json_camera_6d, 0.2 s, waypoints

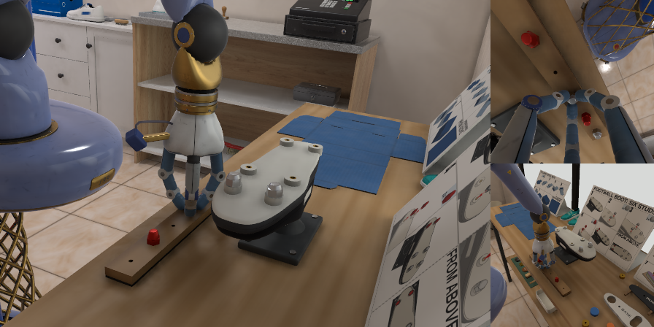R -84 61 688, -10 92 38, -11 -39 91, 12, tips 0 -13 146, 12 7 146, -13 7 146. Base. Camera 356, 8 -92 -38
{"arm": {"position": [-0.084, 0.061, 0.688], "rotation": [-0.990, -0.047, -0.136, -0.107, -0.391, 0.914], "gripper": 0.012, "thumb": [0.000, -0.013, 0.146], "index": [0.012, 0.007, 0.146], "middle": [-0.013, 0.007, 0.146]}, "base": [0.000, 0.000, 0.000]}

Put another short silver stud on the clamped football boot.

{"arm": {"position": [-0.082, 0.046, 0.682], "rotation": [-0.985, -0.024, -0.174, -0.150, -0.397, 0.905], "gripper": 0.000, "thumb": [0.000, -0.010, 0.144], "index": [0.006, 0.004, 0.144], "middle": [-0.008, 0.005, 0.143]}, "base": [0.000, 0.000, 0.000]}
